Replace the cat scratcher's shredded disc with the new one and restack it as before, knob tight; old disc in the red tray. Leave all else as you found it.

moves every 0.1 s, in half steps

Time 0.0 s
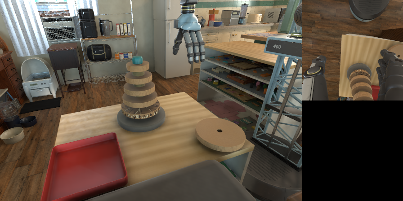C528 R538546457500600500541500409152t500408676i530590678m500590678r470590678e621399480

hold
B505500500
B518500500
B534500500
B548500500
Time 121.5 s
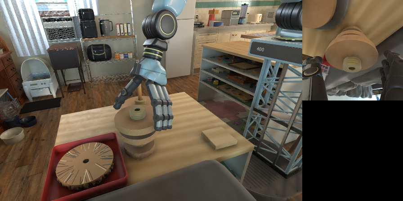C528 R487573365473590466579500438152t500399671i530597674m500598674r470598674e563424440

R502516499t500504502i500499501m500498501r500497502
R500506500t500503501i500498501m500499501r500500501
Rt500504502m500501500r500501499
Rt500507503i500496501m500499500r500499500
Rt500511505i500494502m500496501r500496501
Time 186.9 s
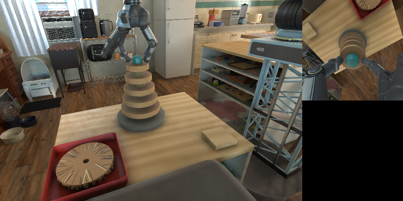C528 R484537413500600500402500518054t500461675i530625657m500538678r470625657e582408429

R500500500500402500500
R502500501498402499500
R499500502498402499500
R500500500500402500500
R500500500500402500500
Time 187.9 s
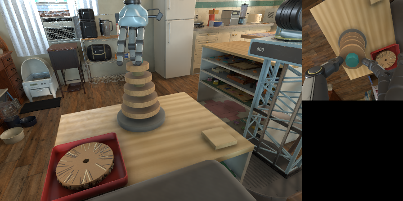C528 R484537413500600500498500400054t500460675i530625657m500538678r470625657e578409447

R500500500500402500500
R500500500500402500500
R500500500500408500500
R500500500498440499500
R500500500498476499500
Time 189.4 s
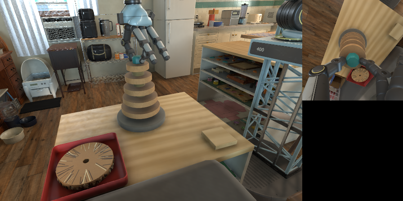C528 R484537413500600500570500428036t500469675i530624658m500528678r470623658e576411455

Rt500525490i500493506m500461482r500492506
R499498502500522500500t500524491i500492506r500492506
R499498502500558500500t500526491i500492506m500461482r500492506
R500498500500588500500t500525491i500492506r500492505
R502498501500598500500i500492505r500492505
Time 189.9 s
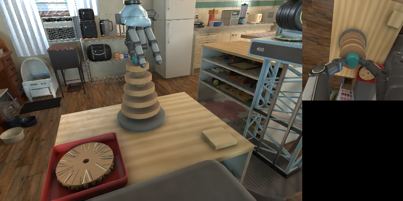C528 R484538413500600500542500409032t500471675i530612667m500527677r470611667e576410451

R502498501500600500500i500492505r500492505
R502498499502600501500r500492505
R502498499502600501500i500494504r500492505
R502498499500600500500i500495503r500493504
R502498499500600500500
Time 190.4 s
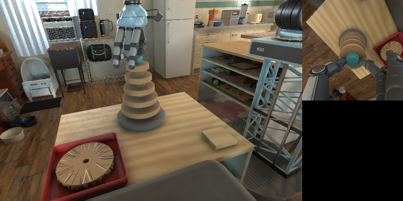C528 R484538413500600500457500410032t500471675i530602674m500526677r470599675e579408442

R503498497500600500500i500499500r500498501
R501498496500598500500
R501498496500598500500i500499500r500499500
R501498496500598500500i500497501
R502498494500600500500
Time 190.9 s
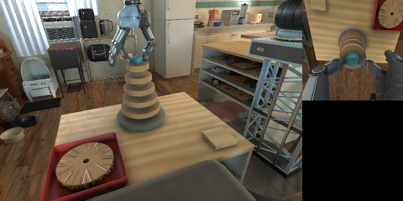C528 R484538414500600500403500474032t500471675i530599675m500526677r470597676e581408433

R500498494500600500500i500496501r500498501
R500498494500600500500
R500498494500598500500
R498498493500598500500
R497498495500600500500
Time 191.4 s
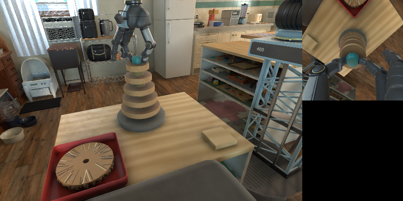C528 R484538414500600500418500557032t500471675i530595676m500526677r470595677e583408424

R497498495500600500500
R497498495500600500500
R495498494500598500500
R495498496500598500500
R495498496502600501500
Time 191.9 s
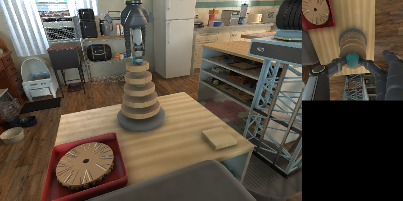C528 R485538413500600500491500600032t500471675i530595676m500526677r470595677e584410415

R495498496502600501500
R495498496500600500500
R496500499500598500500
R496500501500598500500
R496498501502600501500
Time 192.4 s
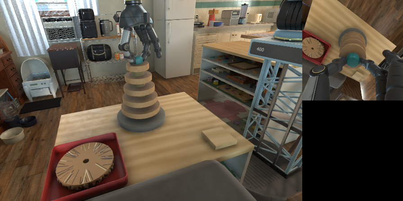C528 R485538413501600500570500571032t500471675i530595676m500527677r470595677e586414405

R498500501502600501500
R498500501502600501500
R498500501500598500500
R499500502500578500500
R499498504500542500500
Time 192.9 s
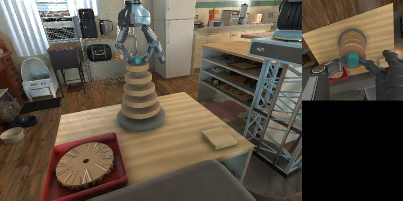C528 R484538413500600500600500496032t500471675i530595676m500527677r470595677e587419395

hold
hold
Rt500519493m500469488
Rt500507498m500489497e501506488
Rt500499500m500500501
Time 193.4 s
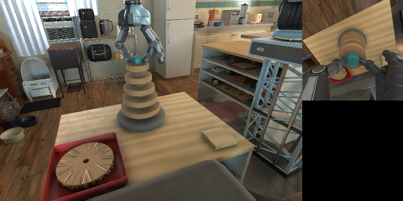C528 R484538413500600500600500490034t500471675i530595676m500528678r470595677e587419393

R499498502502492501500m500500499e501510484
R499498502500462500500t500499500m500500499e499500502
R499500502500428500500m500500499
R499500502500410500500t500497500i500502499m500502500r500502499
R499500502500406500500t500493500i500511495m500506500r500511494
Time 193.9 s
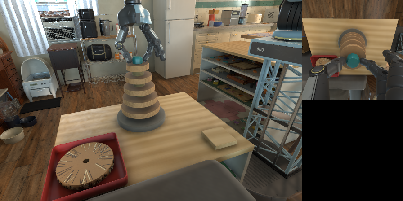C528 R484537413500600500593500538039t500468675i530596675m500531678r470595676e586418395

R501500498500406500500t500492500i500516491m500509500r500517491
R500500500499406502500i500521488m500506500r500517490
R500498500498406501500i500518488r500516489
R500500500498406499500i500513490r500512491
R500500500500406500500r500510492
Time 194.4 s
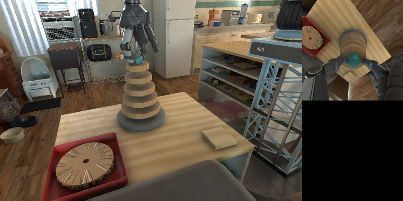C528 R484538413500600500534500594053t500461675i530620661m500538678r470620661e585413406

R500500500500406500500i500505496r500506495
R500498500500408500500t500499501r500503497
R500498500500408500500
R500500500500406500500r500502498
R502500501498406499500r500504497
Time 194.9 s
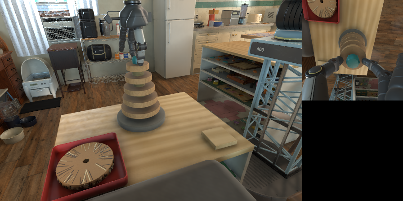C528 R484538413500600501454499589054t500460676i530625657m500538678r470622660e584410415

R501500502498408499500
R500500500500408500500r500502498
R500500500500406500500
R501500498500406500500
R499500502498408499500
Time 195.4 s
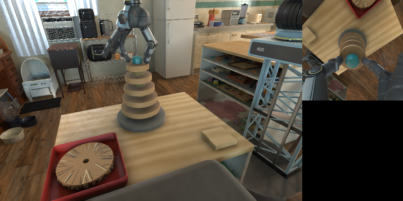C528 R484538413500600501404500527054t500460676i530625657m500538678r470625657e582409424

R500498500498408499500
R500498500498406499500
R502498501500406500500
R501500502500406500500
R500500500500408500500
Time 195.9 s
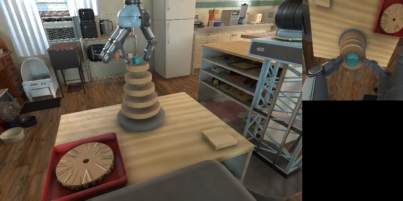C528 R484537413500600500415500448054t500460676i530625657m500538678r470625657e581408433

R500500500500408500500
R500500500500406500500
R500500500498406499500
R499500502498408499500
R499500502500408500500
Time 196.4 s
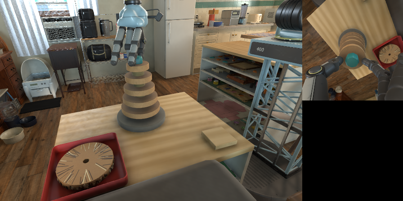C528 R484538413500600500480500402054t500460676i530625657m500538678r470625657e579408441

R502500501500406500500
R501500498500406500500
R500500500500412500500
R500500500500444500500
hold
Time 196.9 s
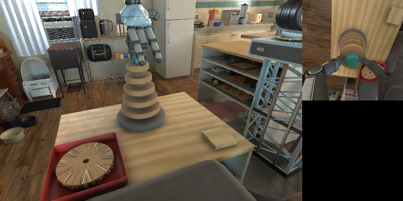C528 R484538413500600500545500411054t500460676i530625657m500538678r470625657e577409449

R500500500500498500500
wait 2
Rt500504500m500497501
Rt500507500m500494501
Rt500510500m500490500
Rt500512500m500489500
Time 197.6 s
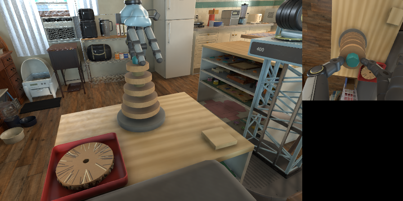C528 R484538413500600500545501411044t500465676i530625657m500533679r470625657e577409449

Rt500508500m500493500
Rt500508497i500497502m500488496r500498502
Rt500517493i500494505m500472489r500493506
Rt500526489i500493506m500459480
R500498500500520500500t500526489i500492506r500492506
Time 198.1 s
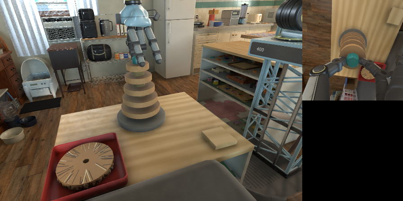C528 R484538413500600500545500411033t500471675i530620661m500527678r470620661e577409449

R500498500500556500500t500527489i500492506m500459481r500492506
R501498498500586500500i500492506r500492506
R501498498500596500500i500492505r500492505
R501498498500598500500i500492505r500492505
R501498498500598500500i500492505r500492505
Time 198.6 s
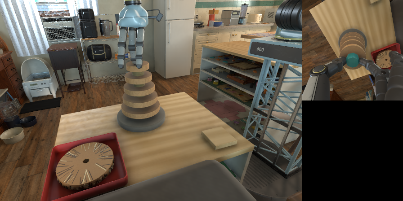C528 R484538413500600500479500402032t500471675i530608669m500527678r470608670e579408442

R501498498500598500500i500492505r500492505
R501498498500598500500i500492505r500492504
R501498496502598501500
R501498496502596501500
R501498496500596500500r500496501
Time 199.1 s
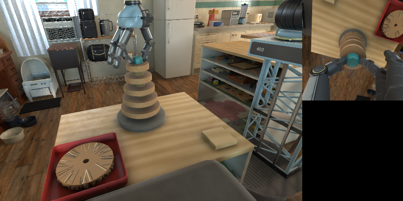C528 R484538414500600501413500451032t500471675i530598675m500527678r470598675e581408433

R501498496500596500500
R499498496500598500500
R499498496500598500500
R499496496500598500500
R499496496500598500500
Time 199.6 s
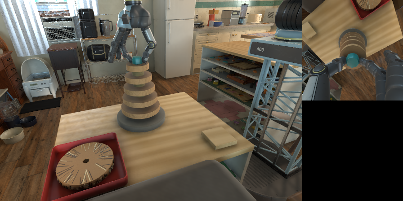C528 R484538413500600500406500534032t500471675i530598675m500527678r470594676e583408425

R499498496500588500500
R499496498500570500500
R499496498500558500500
R499498498500552500500
R499496498500552500500
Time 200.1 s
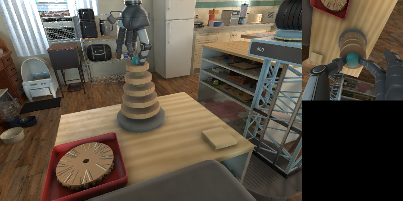C528 R484538413500600500443500582032t500471675i530598675m500527678r470594676e584410418

R499496498500552500500
R498498499500552500500
R500496500500552500500
R500496500500552500500
R500496500500552500500
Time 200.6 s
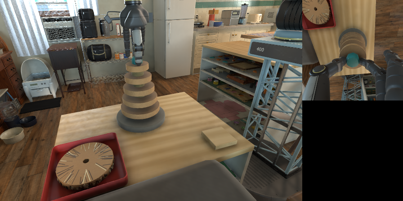C528 R484538413500600500485500599032t500471675i530598675m500527678r470594676e585411413

R500496500500546500500
R498498499500532500500
R500496500500522500500
R500496500500518500500
R500500500500498500500
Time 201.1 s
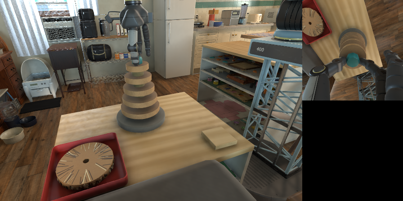C528 R484538413500600501512499599032t500471675i530598675m500527678r470594676e585412409

R500500500500490500500
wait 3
R500498500t500520493m500468487
Rt500507498m500489497
Rt500499500m500500501
R500494500m500501500
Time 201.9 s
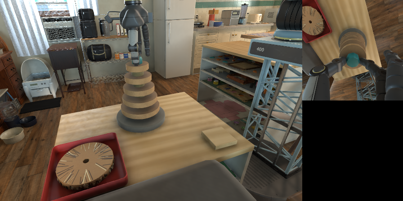C528 R484538413500600501508499600035t500470675i530598676m500528678r470594676e585412410

R502474501t500499500
R504450501m500500499
R510428503t500497499i500502499m500502499r500502499
R517420505t500493500i500510494m500506500r500511495
R529420508t500490500i500515491m500510500r500520489
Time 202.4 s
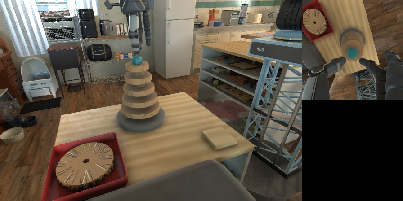C528 R486525413500600501508499600041t500467675i530600674m500531678r470597675e591407412

R538422511t500488501i500520487m500511501
R539434509t500487500i500515489m500512500r500515490
R531450507t500487500i500511491m500512500r500512492
R517474505t500487500i500507494m500512500r500510493
Rt500487500m500512500r500506495
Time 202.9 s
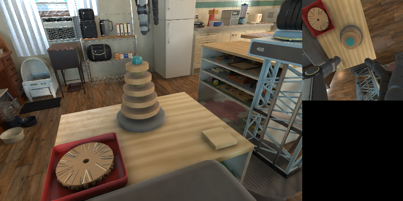C528 R494511415500600501508499600075t500450676i530622659m500549678r470622659e602399417

Rt500487500m500512500
Rt500487500m500512500r500501499
Rt500487500m500512500r500504496
Rt500487500m500512500
Rt500486500m500511500
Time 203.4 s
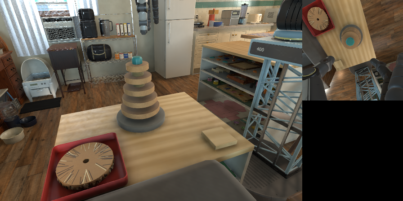C528 R494511415500600501508499600112t500432676i530625657m500567678r470622659e601399417

Rt500488500m500511500
Rt500490500m500511499
Rt500490500m500511499
Rt500489500m500512499
Rt500490500m500510500
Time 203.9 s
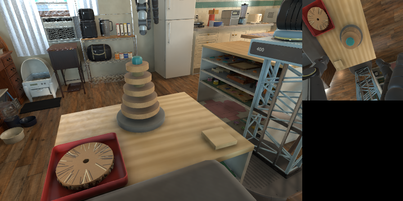C528 R494511415500600501508499600146t500415676i530625657m500584678r470622660e601399417

hold
Rt500496500
hold
hold
hold
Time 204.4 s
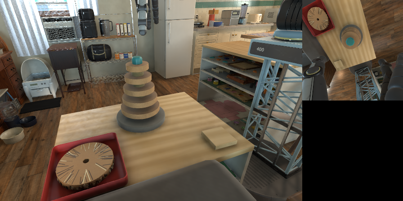C528 R494511415500600501508499600152t500408676i530625657m500590678r470622660e601399417

hold
hold
hold
hold
hold
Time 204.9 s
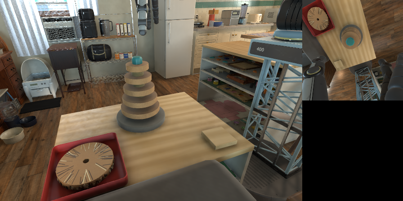C528 R494511415500600501508499600152t500407676i530625657m500590678r470622660e601399417

done
